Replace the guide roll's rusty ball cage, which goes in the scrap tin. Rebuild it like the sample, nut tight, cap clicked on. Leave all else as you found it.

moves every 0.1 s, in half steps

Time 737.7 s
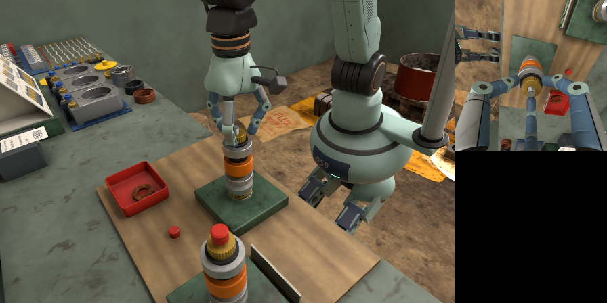C536 R499574368500600500404500470043t500470647i525515646m474515647e559504431

R500500500500392500500
R500500500500392500500
R500500500500392500500
R500500500502394501500
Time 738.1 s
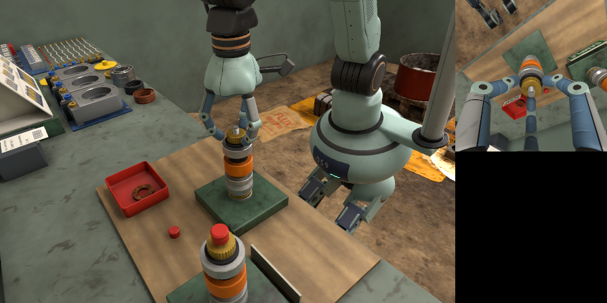C536 R499574368500600500456500410043t500470647i525515646m474515647e559504431

R500500500502394501500
R500500500500390500500
R500500500500392500500
R500500500502390501500
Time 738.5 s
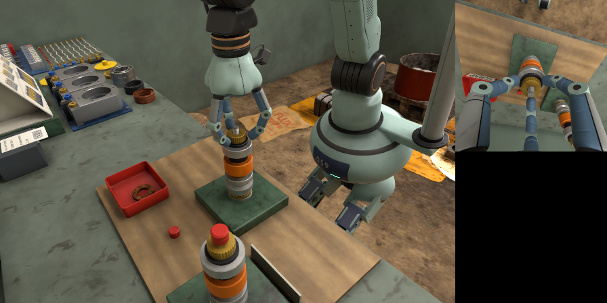C536 R499574368500600500543500410043t500470647i525515646m474515647e559504431

R500500500502392501500
R500500500500392500500
R500500500500390500500
R500500500500394500500
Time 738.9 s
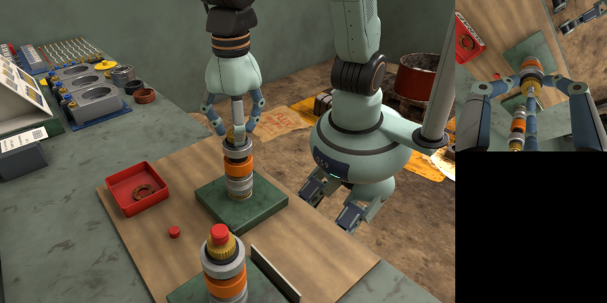C536 R499574368500600500595500469043t500470647i525515646m474515647e559504431

R500500500500392500500
R500500500500392500500
R500500500499400502500
R500500500499438502500
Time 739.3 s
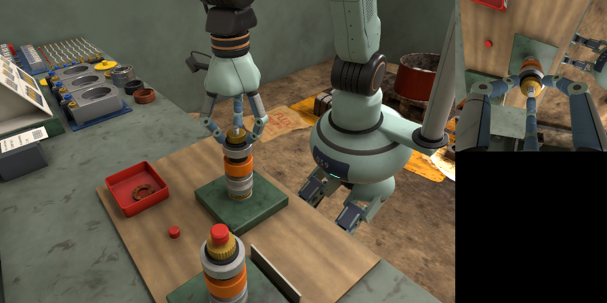C536 R499574368500600500589500546043t500470647i525515646m474515647e559504431

R500500500500478500500
hold
hold
R500500500500506500500t500505500i497498500m504497500
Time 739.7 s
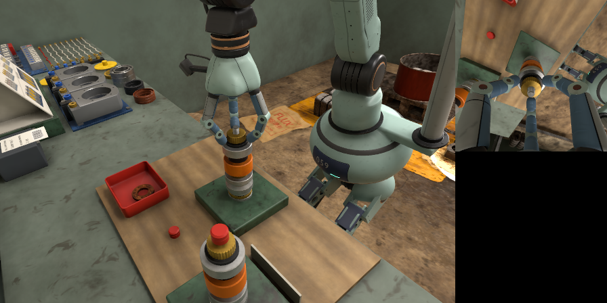C536 R499574368500600500584500554043t500470647i525515646m474515647e559504431

R500500500500512500500
R500500500500516500500t500505500i497498500
R500500500500520500500t500505500i496498500m504498500
R500500500500522500500t500505500i497498500m504498500
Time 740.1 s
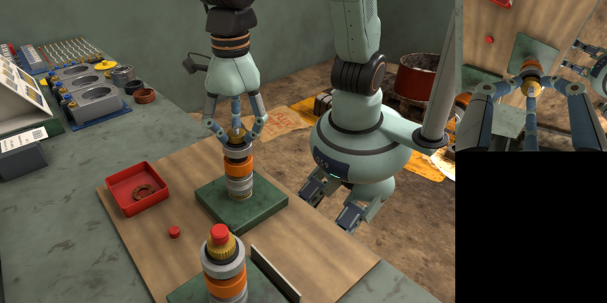C536 R499574368500600500589500546035t500475647i523513646m478512647e559504431

R500500500500524500500t500501500i496498500m505498500
R500500500500534500500t500507497i493496497m508495496
R499500502500550500500t500520490i476487487m523485486
R499500502500574500500t500532481i464480472m535478471
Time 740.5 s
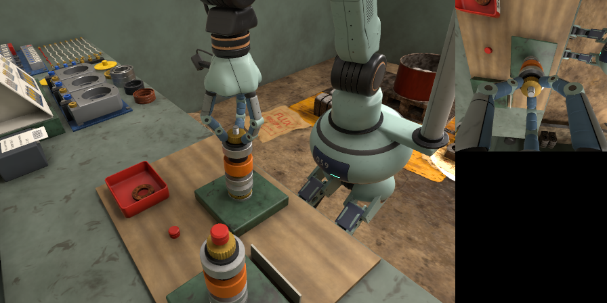C536 R499574368500600500598500519030t500477647i520511646m481512646e559504431

R500500500500594500500t500534478i461479468m538476466
R500498500500604500500m538476467
R500498500500606500500t500533479
R502498501498604499500
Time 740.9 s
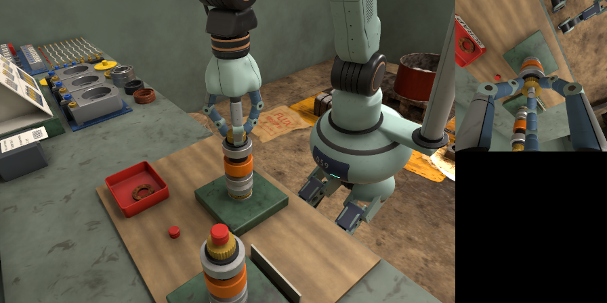C536 R499575368500600500590500456028t500479646i519511645m482512646e559504431

R502498501498604499500
R500498500500604500500
R500498500500606500500
R500498500498608499500
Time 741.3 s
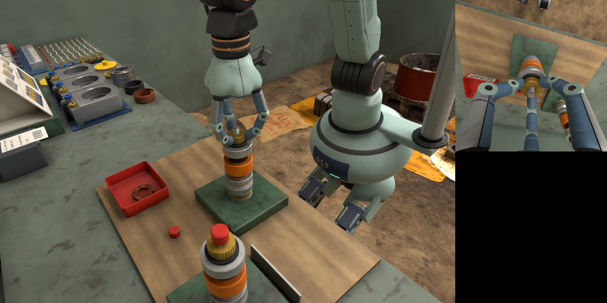C536 R499575368500600500523500403028t500479646i519511645m482512646e559504431

R500498500498606499500
R500498500500604500500t500532480m537475468
R500498500500606500500
R500498500500606500500
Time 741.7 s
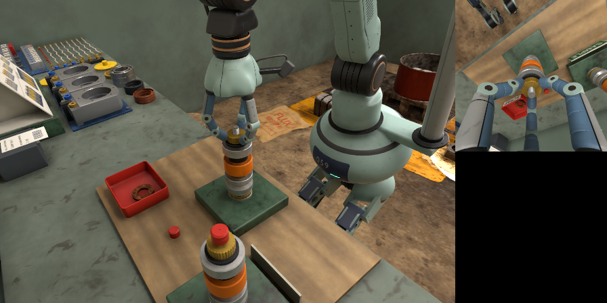C536 R499575368500600500448500415028t500479646i519511645m482512646e559504431

R500498500498606499500
R500498500498606499500
R500498500500598500500
R498498499500564500500
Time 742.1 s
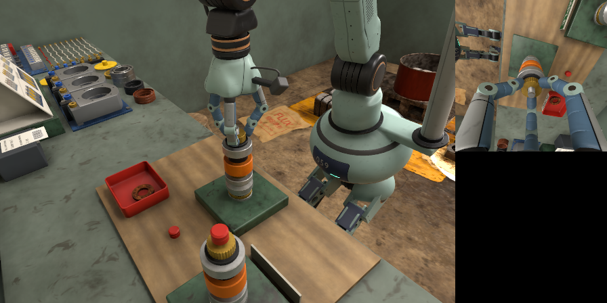C536 R500575368500600500403500475028t500479646i519511645m481512646e558504430

hold
hold
hold
R500498500500522500500i461480469m537474468
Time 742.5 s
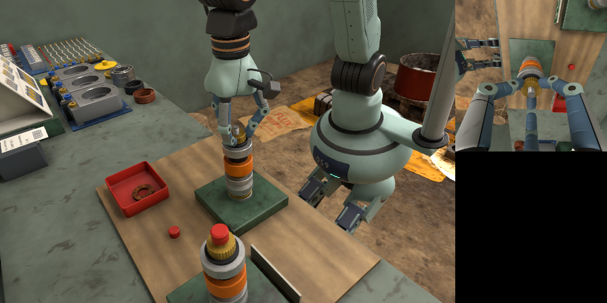C536 R499575368500600500401501485028t500479646i519511645m481512646e558505430

R500498500500546500500
R499498502500556500500
R499498502499556502500
R499498502499556502500
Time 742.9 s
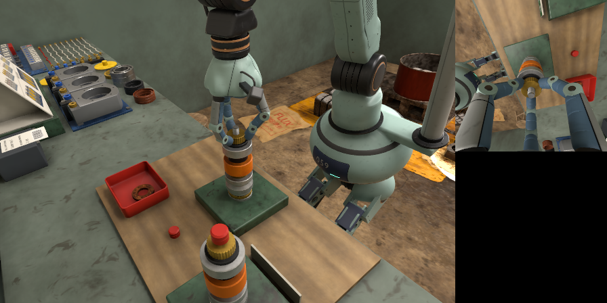C536 R499575368500600500403500522028t500479646i519511645m481511646e559504431

R499498502500556500500
R499498502500554500500
R499496502500556500500
R499496502500556500500
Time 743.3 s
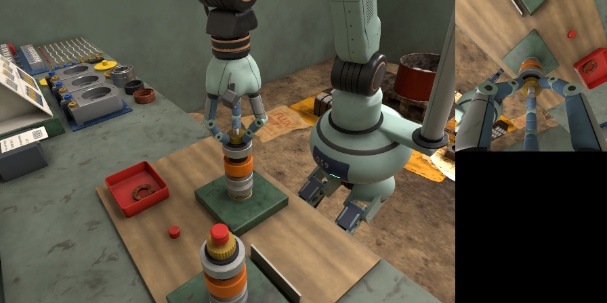C536 R499575368500600500420500560028t500479646i519511645m481512646e558504430

R499498502498556499500
R499498502497556501500
R500496500500556500500
R498496499500542500500i459484468m533471468
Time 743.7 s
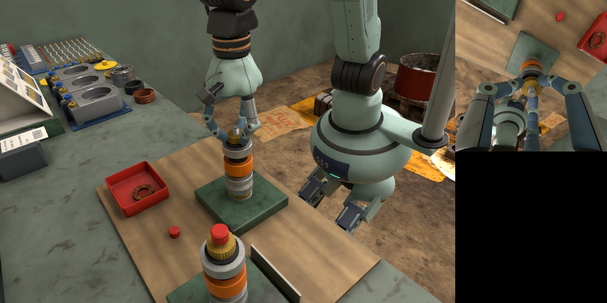C536 R500575368500600500446500584028t500479646i522508646m484514645e559504431

R496498499500528500500
R500500500500492500500i456487467m530468469
hold
hold
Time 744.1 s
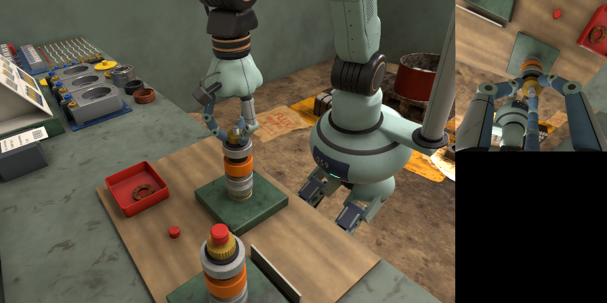C536 R500575368501600500452500588028t500479646i522508646m484514645e559504431

Ri456486467m531468468
hold
Rt500522488i468488480m524477480
Rt500506498i491497497m506494497
Rt500499500i501501500m499501500
Rt500497500i503502500m497502500
Rt500494500i504504500m493503500
Rt500491500i505506500m490502500
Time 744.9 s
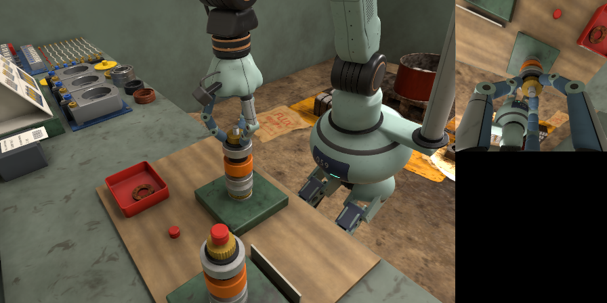C536 R500575368501600500453500588035t500475646i525510646m481516646e559504431

Ri504506500m491501500
Rt500496500i501504500m494499500
Rm498499500
Rm499499501
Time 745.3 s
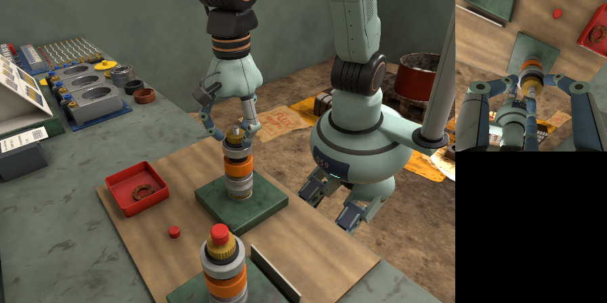C536 R500575368501600500453500588048t500468646i528516646m472516646e559504431

hold
hold
R496466499t500499500i501501500m499500500
R491434495
R479436487
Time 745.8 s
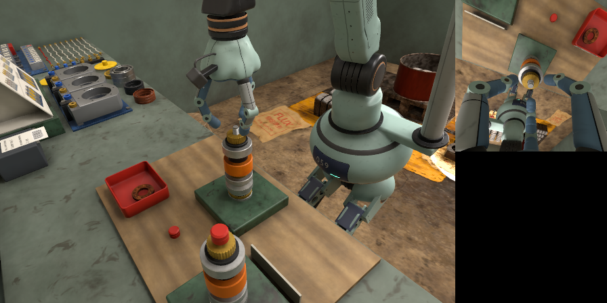C536 R498566367500600500453500588050t500467646i528516646m472516647e558505430

R465462480
R449504470
R441542463
R439564462
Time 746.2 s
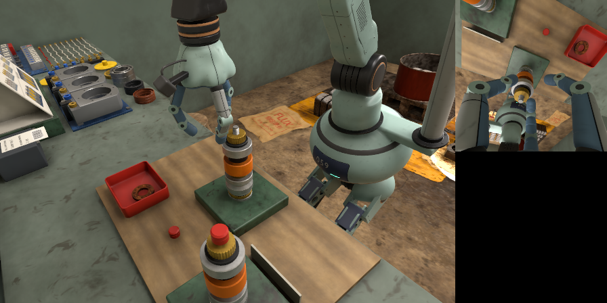C536 R489567361501600500453500588050t500467646i529517646m471516647e550512422

R440572465
R442578466
R443578464
R444578466
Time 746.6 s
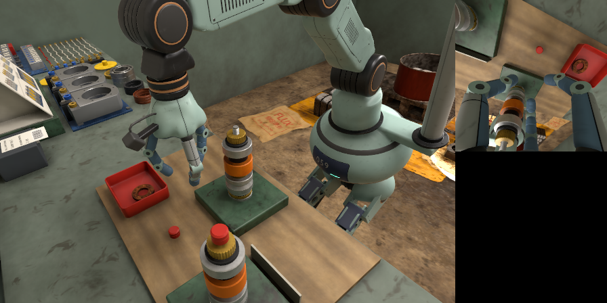C536 R474585353501600500453500588050t500467646i529517646m471516647e538524413

R447582469
R456584475
R467590478
R481582487
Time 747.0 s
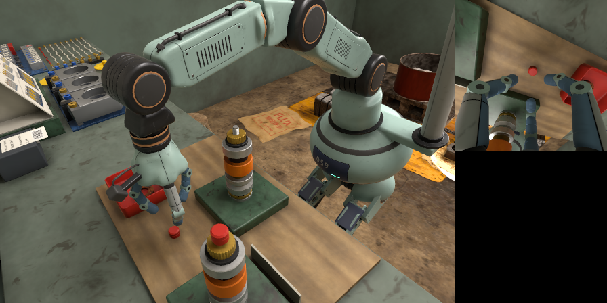C536 R466604348501600500453500588050t500467646i529517646m471516647e530537406

R491568495
R496538499
hold
hold
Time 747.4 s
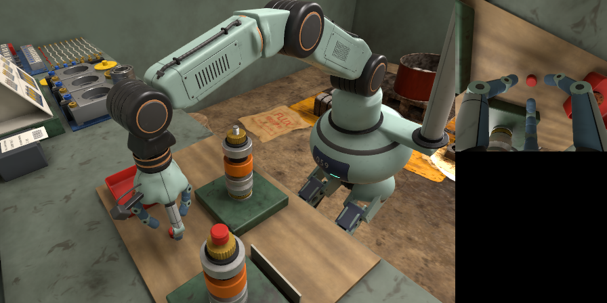C536 R465611347501600500453500588050t500467646i529517646m471516647e528540405

hold
hold
R498514499t500504500i496498500m504498500
R496528499
R498530499m504498500
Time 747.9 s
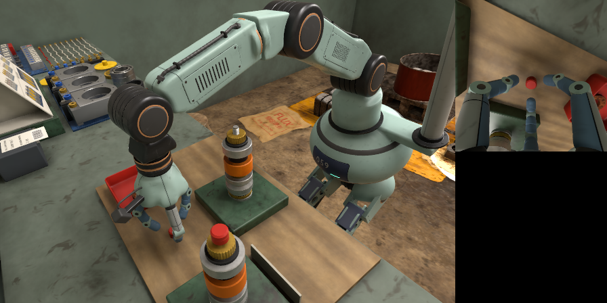C536 R465613347501600500453500588047t500469646i527516646m473516647e528541405

R500522500t500504500i496498500m504498500
R500512500t500504500i496498500m504498500
Rm504498500
Rt500504500i496498500m504497500
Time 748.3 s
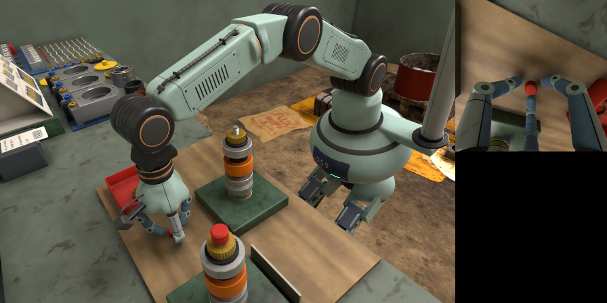C536 R465617347501600500453500588037t500473646i523513646m477513647e528542405

Rt500504500i497498500m504497500
Ri497498500m504497500
Rt500504500i496498500m504498500
Rt500504500i496498500m504498500
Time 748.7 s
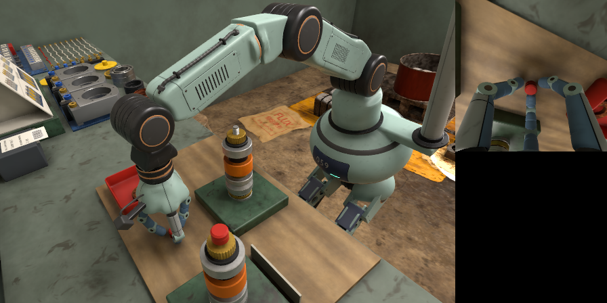C536 R465617347501600500453500588027t500478646i519511646m482510647e528542405

Ri496498500m504498500
Rt500504500i496498500m504498500
Rt500504500i496498500m505497500
Rt500499500i500499500m501500499
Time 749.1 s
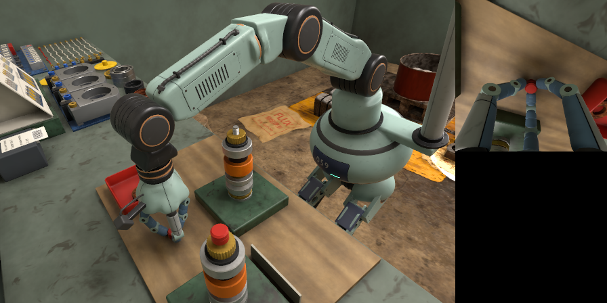C536 R465617347501600500453500588019t500482647i515509647m486508647e528541405

Rt500506497i491494495m511494494
Rt500514492i481489488m520489487
Rt500521489i474486482m525485482
Rm524486483
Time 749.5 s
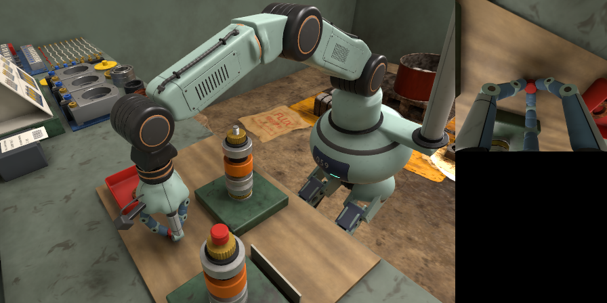C536 R465617347501600500453500588015t500483645i514508645m488507646e528542405

Rt500519490
R500494500i477486484
R502464501i477485484
R505428504
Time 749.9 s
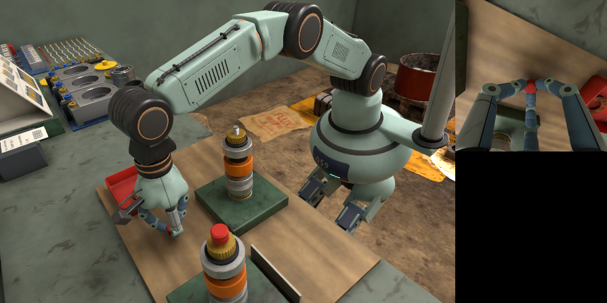C536 R465612347501600500453500588015t500483645i514508645m488507646e528541405

R514404509
R523398514
R535398520
R546400526
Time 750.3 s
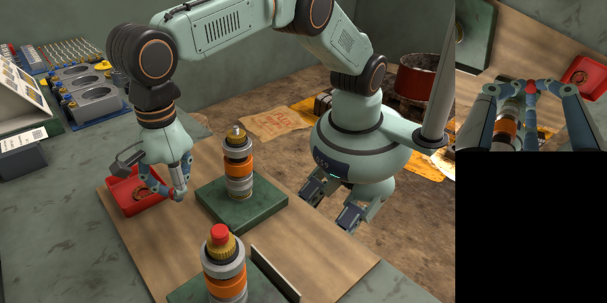C536 R471590351500600500453500588015t500483645i514508645m488507646e533531409

R556410534
R563418538
R572426543
R577434547
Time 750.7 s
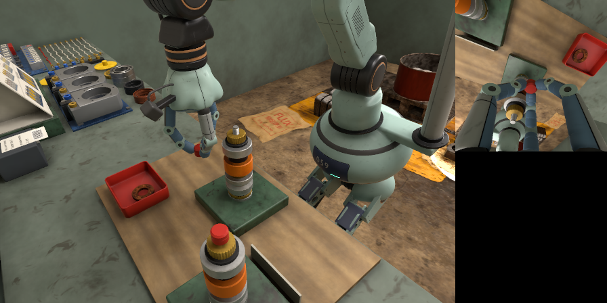C536 R483574358500600500453500588015t500483645i514508645m488507646e545516419

R575440546
R568446542
R551472530
R532498517
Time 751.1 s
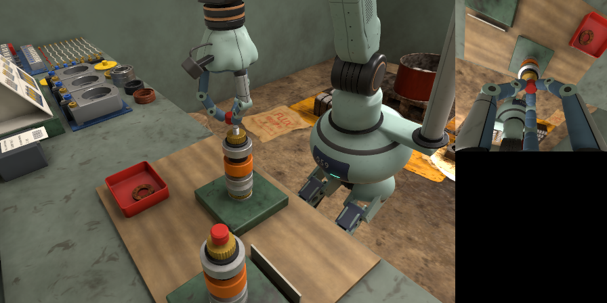C536 R499564367500600500453500588015t500483645i514508645m488507646e558505430

R513506506
hold
hold
hold
hold
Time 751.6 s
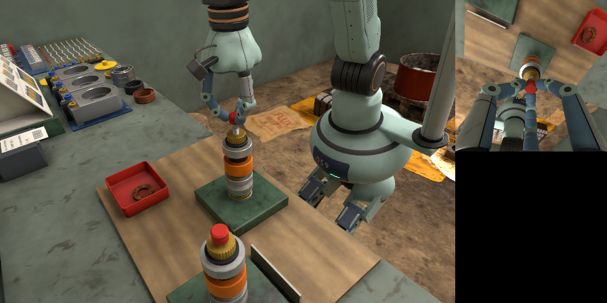C536 R499565368501600500453500588015t500483645i514508645m488507646e559504431

R499508502t500526484i469480475m531483475
R501518503t500528482i468479472m533482472
R501520503i467479472
R499518502i467480471
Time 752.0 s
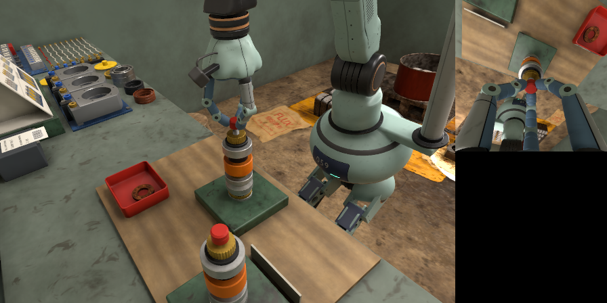C536 R499568368501600500453500588015t500484645i514508645m489507645e559504431

R500512500
hold
R500500500
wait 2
R500506500
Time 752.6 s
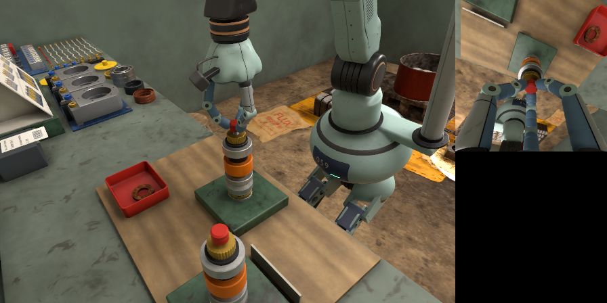C536 R500569368501600500453500588015t500484645i514508645m488507645e559504431

R500512500
R500514500
R498518499
R498524499
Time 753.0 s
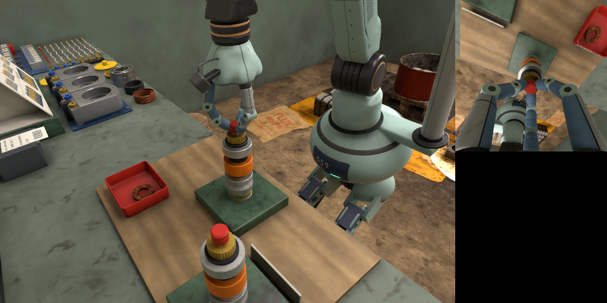C536 R500570368500600500453501588014t500484645i514508645m489507645e559504431

R498528499
Rt500527483i467480472m533481471
hold
hold
R498518499
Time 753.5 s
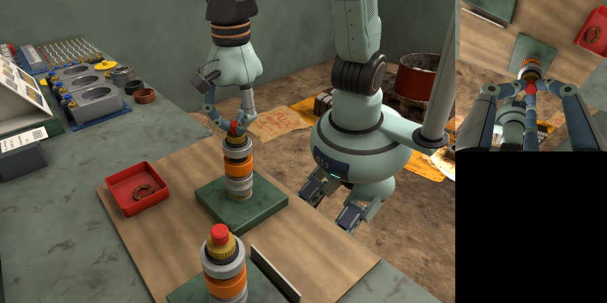C536 R500570368500600499453501588014t500484645i514508644m489506644e559504431

R498508499
R498502499
R498496499
R500494500
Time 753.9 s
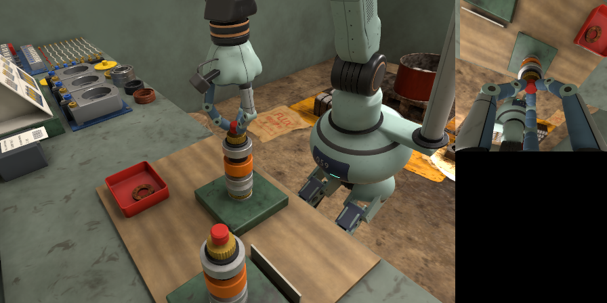C536 R500570368501600500453500588014t500484645i514508645m489507645e559504431

hold
hold
R500500500
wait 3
Rt500517491i478487486m522487485
Rt500503499i496497498m504498498
Rt500498500i501501500m499501500
Rt500497500i503502500m497502500
Rt500495500i504503500m493504500
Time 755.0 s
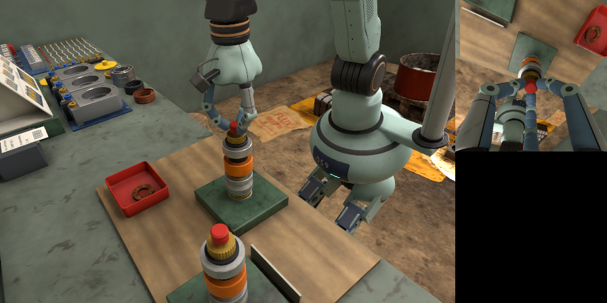C536 R500570368501600500453500588020t500481645i516510646m486508646e559504431

Rt500493500i505503500m492505500
Rt500495501i505502501m493504501
Rt500498501m496502501
hold
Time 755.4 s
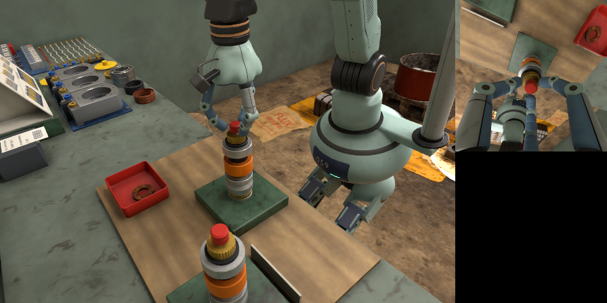C536 R500570368501600500453500588033t500475646i521512646m479512646e559504431

hold
hold
R500470500t500490500i509505500m492505500
R501440503t500482500i516509500m484509500
R513430511
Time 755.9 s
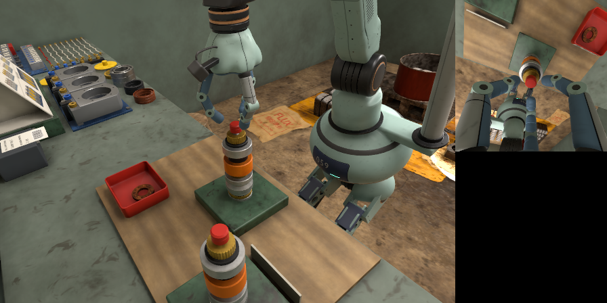C536 R500563368501600500453500588048t500467647i528516647m473516647e559504431

R527434520t500490500
R545450530
R559466539i501501500
R566476543
